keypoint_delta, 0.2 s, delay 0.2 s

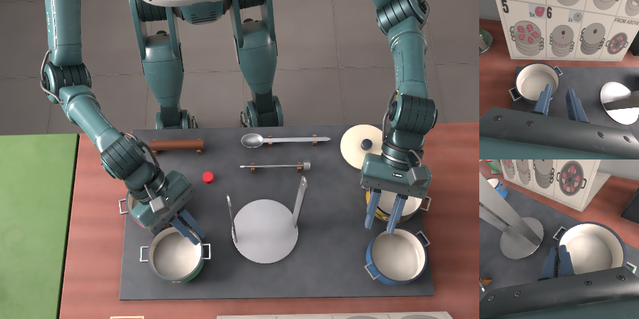R -116 946 229, 53 69 -49, -67 0 -74, 6. L 225 907 239, -18 68 -71, -97 0 25, 28. Base. Camera 1004, -3 93 38, 100 3 0

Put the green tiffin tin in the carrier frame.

R518420472499501500508500508 L500500500 B500500500
